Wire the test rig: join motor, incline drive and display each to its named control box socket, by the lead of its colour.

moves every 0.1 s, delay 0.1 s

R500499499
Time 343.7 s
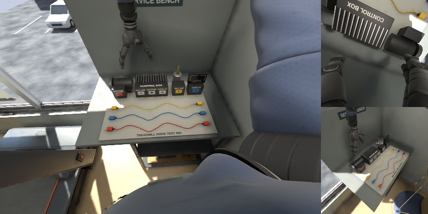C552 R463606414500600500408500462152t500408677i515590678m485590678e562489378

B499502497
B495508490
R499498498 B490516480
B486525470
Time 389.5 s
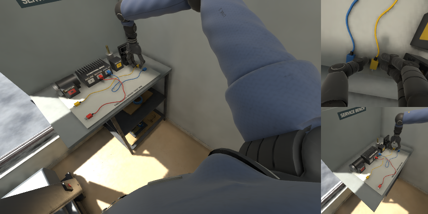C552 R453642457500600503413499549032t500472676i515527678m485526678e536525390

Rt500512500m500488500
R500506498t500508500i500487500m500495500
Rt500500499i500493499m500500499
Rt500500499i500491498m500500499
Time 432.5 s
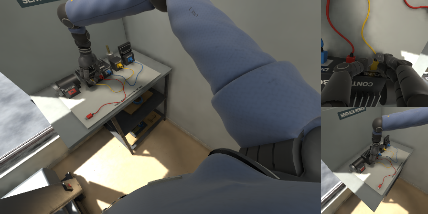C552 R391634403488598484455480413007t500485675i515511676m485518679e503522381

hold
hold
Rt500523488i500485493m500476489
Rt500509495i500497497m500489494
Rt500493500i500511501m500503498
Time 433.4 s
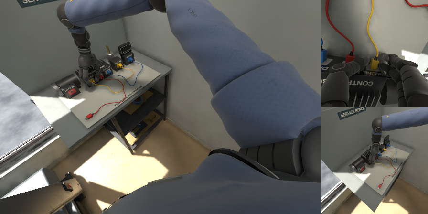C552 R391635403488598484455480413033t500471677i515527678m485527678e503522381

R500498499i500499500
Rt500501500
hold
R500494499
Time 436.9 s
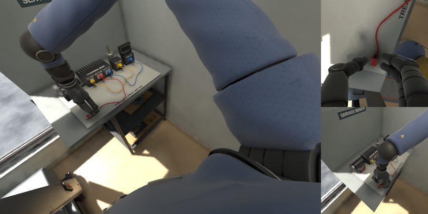C552 R403639345500600496587498451033t500472677i515526678m485527678e495498370

R500511499
R500506499
R500505498
hold
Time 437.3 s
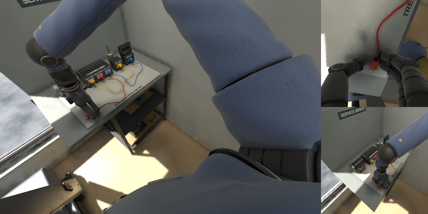C552 R402642346500600497587499451032t500472676i515526678m485527678e494500371

hold
Rt500507500i500491500m500492500
Rt500511500i500488500m500489500
Rm500489500
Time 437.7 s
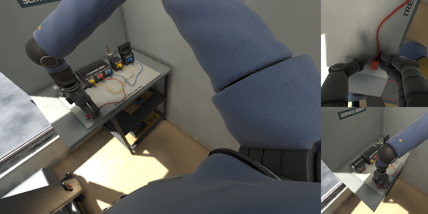C552 R402642346500600497587499451027t500475677i515526679m485521678e494500370

Rt500503500i500497499m500499500
Rt500512495i500486496m500491497
Rt500523489i500477491m500482492
Rt500532483i500470488m500474488
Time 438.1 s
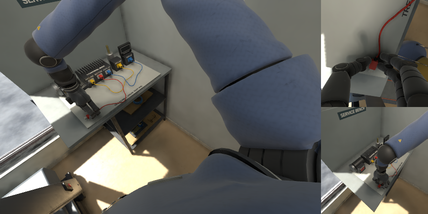C552 R402642346500600497587498450013t500482675i515518677m485516677e493500370

Rm500476489
R502499497
R501490498
R499483500499505499500m500475489
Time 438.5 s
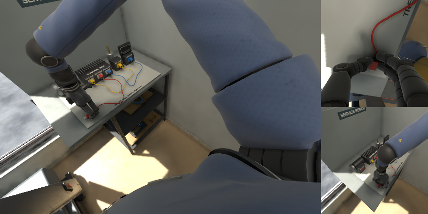C552 R403641345500600497587498451008t500485674i515513676m485517678e495499370

R496479503499514499500e504494500
R493482506498522498500e502500501
R489485511498525498500
R485489514497526498500
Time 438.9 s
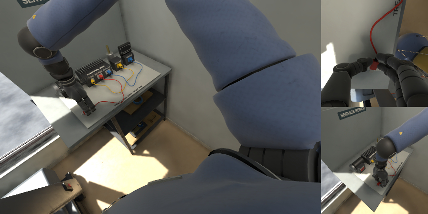C552 R400634348501600494571495429008t500485674i515513676m485518678e496498371

R483490517497527499500
R482492518497527499500
R482495519498527499500
R480496519498526499500
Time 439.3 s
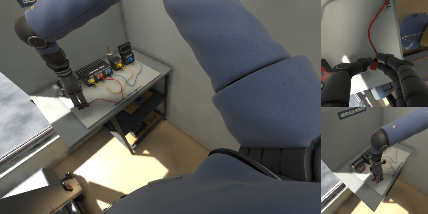C552 R393631356499599489538490408008t500485674i515513676m485518678e496504373

R481497519497526500500e495518505
R480498520497526501500e497517505
R481499520497527501500
R481501518498527501500
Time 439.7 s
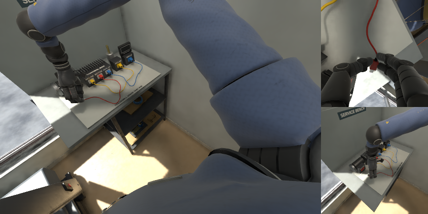C552 R385631365495599485501485401008t500485674i515513676m485518678e495511375

R482502518498526501500
R485503514498523501500
R488503511498519502500
R492503506499514501500
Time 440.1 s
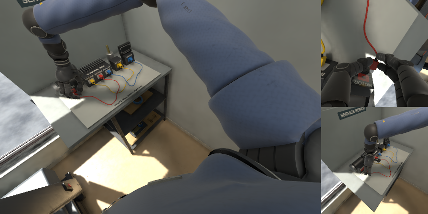C552 R378632371488598485468482407008t500485674i515513676m485518678e495519377

R496502503500509501500
R497501501
R498501500500502501500
R498500499
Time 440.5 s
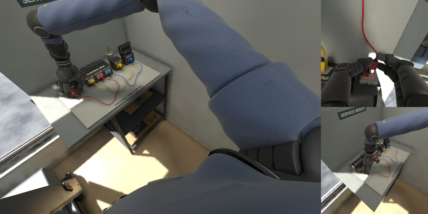C552 R377633373486598485461481410008t500485674i515513676m485518678e495522378

R499500499
hold
hold
hold
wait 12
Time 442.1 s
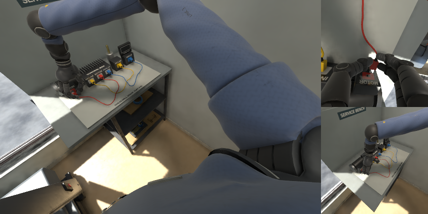C552 R377633373486598485460481410008t500485674i515513676m485518678e496522378

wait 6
R497499503502500498500
R494499506503500497500
R493499505503500497500
R495499504
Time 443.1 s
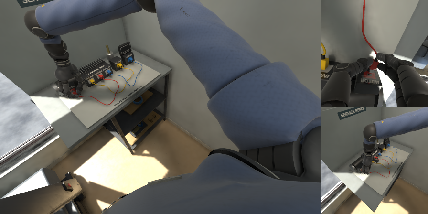C552 R375633375488598487460484410008t500485674i515513676m485518678e491521376

R496500503501500499500
R496501501
hold
hold
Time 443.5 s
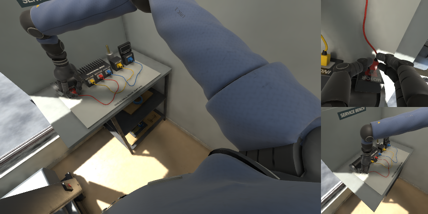C552 R374634376489599488460485410008t500485674i515513676m485518678e489521375

Rt500525487i500482492m500475489
Rt500520491i500486494m500479491
Rt500518492i500488495m500481492
R499500500
R497500500i500487495
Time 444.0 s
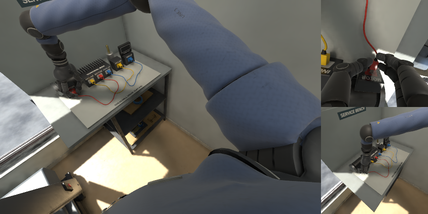C552 R374634376489599489460485410009t500485674i515513676m485518678e489521375

R497500500
R497500500
R499500500
R499500500
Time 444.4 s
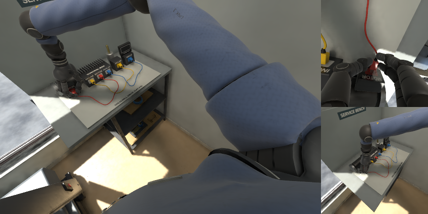C552 R373634377490599488460485410009t500485674i515513676m485518678e488522375

R498500500500500501500t500522490i500484493m500478491
R497500499t500524488i500483492m500476490
R497499500t500526486i500480490m500474488
R496498502t500527485i500479490m500472487
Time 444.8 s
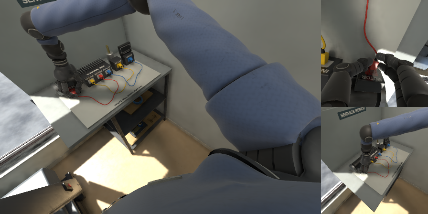C552 R372635377489599488460485410008t500486674i515513677m485518678e488522375

R495498503
R495498504
hold
hold
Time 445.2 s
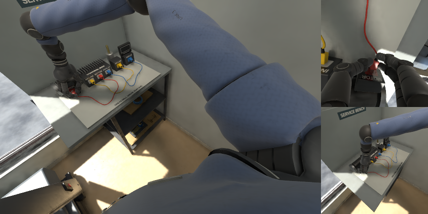C552 R372635377489599488460484410007t500486674i515513676m485519679e487522375

hold
R497498501
R499498499e501497500
R500499499
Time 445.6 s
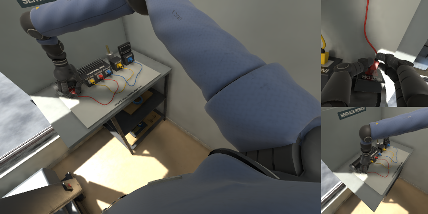C552 R372635377489599488460484410007t500487673i515513676m485519679e487522375

hold
R499499499
R498499499
R498499498
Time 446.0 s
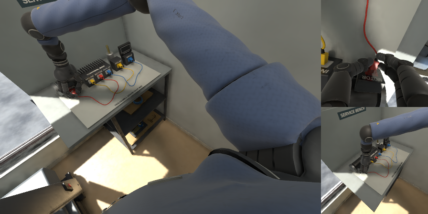C552 R373635377489599488460485410007t500487673i515513676m485519679e488522375

R498497498
R499497499
R500497501
R500498501
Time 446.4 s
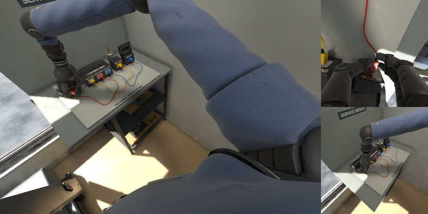C552 R372635376489599488460485410007t500487674i515513676m485519679e488521375

R500499501
R498500501
R496499501
R495498502
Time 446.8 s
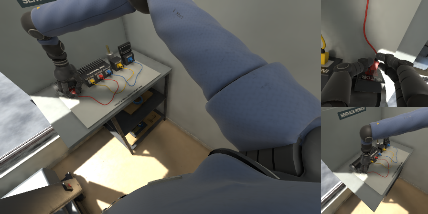C552 R372635377489599488460484410007t500487673i515513676m485519679e488522375

R494498503
hold
hold
hold
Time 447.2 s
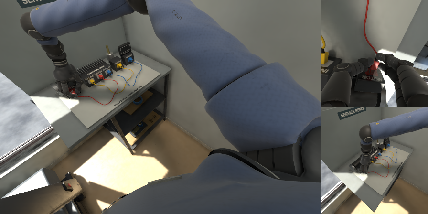C552 R372635377489599488460484410007t500487673i515513677m485519679e486522375

R496498502
R498497500500500500500
R501497498499501499500
R504497495498501499500
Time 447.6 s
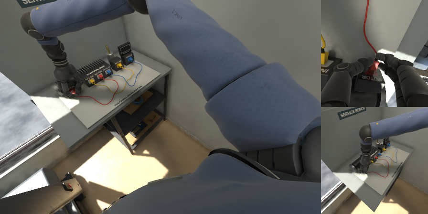C552 R372635377490599487460484410007t500487673i515513676m485519679e487522374

R508497492496501498500
R510496492496501498500t500522489i500483492m500475489
R508496494497501498500
R505498496497501498500
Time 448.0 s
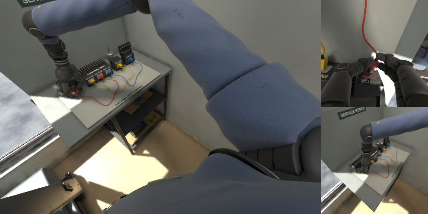C552 R376634374492598482458481411007t500486674i515513676m485519679e489522375

R502499497
hold
hold
hold
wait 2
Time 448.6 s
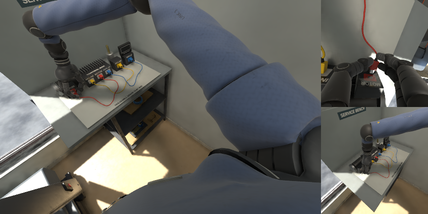C552 R377634374493598481458479412007t500486674i515513676m485519679e489522375

hold
R497498502498499501500
R495498505497498502500
R495498506497498502500
R495499504498498501500
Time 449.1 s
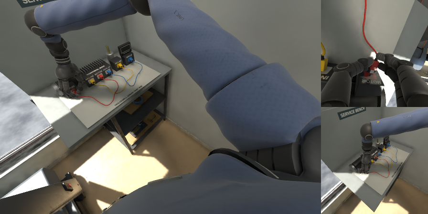C552 R375634376491597477460476412007t500486674i515513676m485519679e489523375

R496499502499499501500
R496500500
R498500500
hold
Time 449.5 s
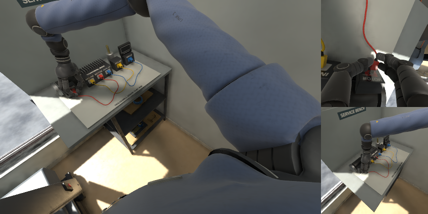C552 R374634377491597476461474412007t500486674i515513676m485519679e488524375

hold
hold
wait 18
R498500499
R497501500
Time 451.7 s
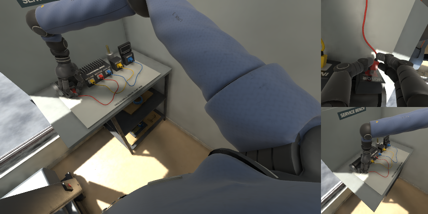C552 R374634377491597476461474412007t500486674i515513676m485519679e488524375

R497501500
R497501500
hold
R499500500t500524488i500482491m500473488
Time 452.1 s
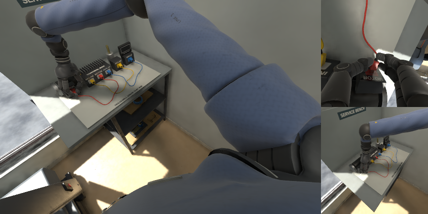C552 R373635377491597476461474412007t500486674i515513676m485519679e486525375

R499499499t500527486i500479490m500471487
R497499499
hold
R497499501
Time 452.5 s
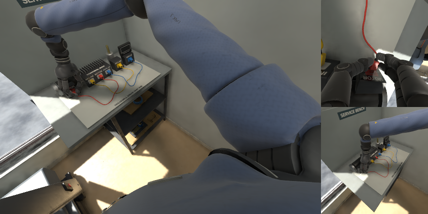C552 R372635377491597476461474412007t500487674i515513677m485519679e486525374

R496499502t500524487i500481490m500472487
R496498503t500523488i500481491m500473488
Rt500526486i500479490m500470487
R498499500
